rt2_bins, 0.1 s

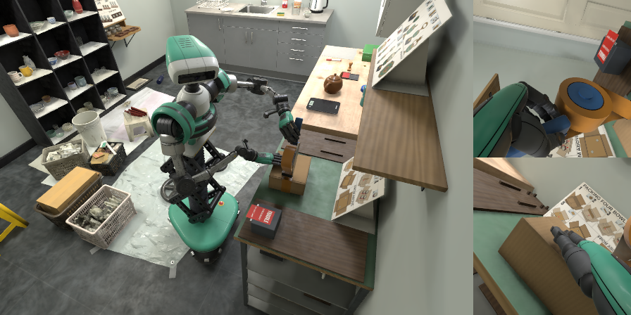R 509 38 894, 34 14 -93, 85 38 37, 26, tips 56 103 75, 27 141 99, 4 148 108, -18 145 98, -40 123 85. L 607 23 1128, 68 -26 -69, 5 95 -31, 17, tips 15 -26 125, 23 -58 126, 5 -57 126, -13 -53 121, -27 -53 109. Base. Camera 772 -988 1930, -31 67 -67, 92 39 -4

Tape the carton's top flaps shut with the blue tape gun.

0 118 125 129 124 133 127 178 127 129 128 128 128 128 128 128 127 128 128 128 128 128 128 128 128 128 128 128 128 250 128 128 128 128 128 128 128 128 128 128 128 128 128 128 128 128 128 128
